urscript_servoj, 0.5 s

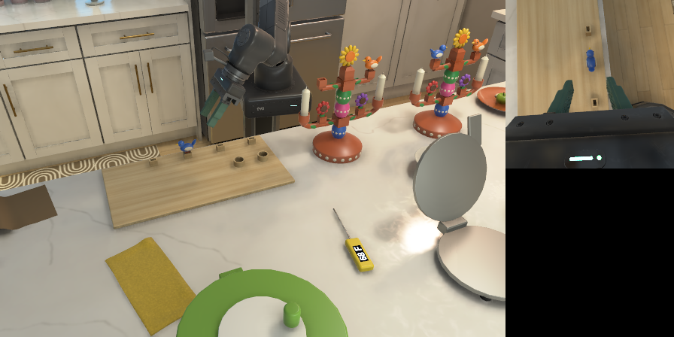R joints 14 35 92 -46 46 -84, 550 -289 1040, 10 -56 -82, -98 -18 0, 51. Torso joints 488. Base. Camera 1571 -359 1613, -79 15 -59, 18 98 0
servoj([0.2458, 0.6178, 1.6119, -0.8007, 0.8075, -1.4612])
rq_move(136)
set_torso([0.488])
set_base([0.000, 0.000, 0.0000])

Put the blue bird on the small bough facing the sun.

servoj([0.3672, 0.7253, 1.5473, -0.8498, 0.7070, -1.5029])
